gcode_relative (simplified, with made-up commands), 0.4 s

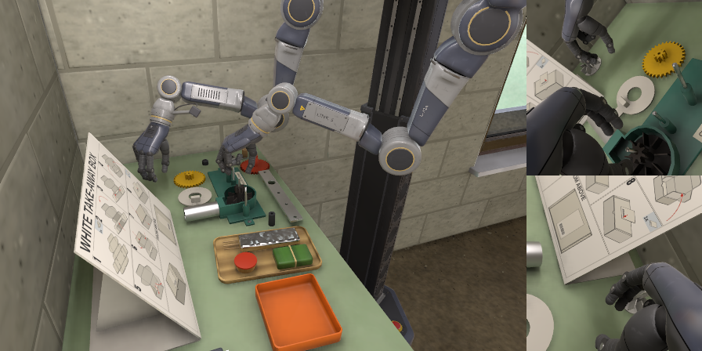R 435 -423 87, 0 0 -100, 96 28 0, 37, tips 15 21 124, 24 72 125, 7 73 125, -10 40 66, -22 39 59. L 304 -231 118, 0 0 -100, -64 77 0, 37, tips 15 -21 124, 24 -73 126, 7 -72 125, -10 -40 66, -22 -40 59. Base. Camera 892 385 601, -64 -57 -51, -67 74 1

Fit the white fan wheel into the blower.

T1 G91 G1 X74.2 Y-30.5 Z-3.1 A0.2 B-0.3 C12.3 S37.0
T2 G91 G1 X0.6 Y-0.7 Z-0.4 A0.0 B0.0 C0.0 S36.9
